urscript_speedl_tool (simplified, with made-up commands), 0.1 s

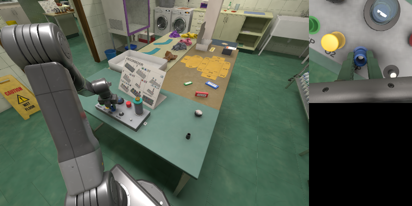R -290 626 580, -2 98 21, 100 0 8, 21. Base. Head -52 45. Camera 695, 0 71 70, 100 0 0

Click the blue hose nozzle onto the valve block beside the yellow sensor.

speedl(in_tool([0.000, 0.000, 0.000, 0.00, 0.00, 0.00]), a=5)
rq_move(170)
set_base([0.000, 0.000, 0.00])
set_head([0.00, 0.00])
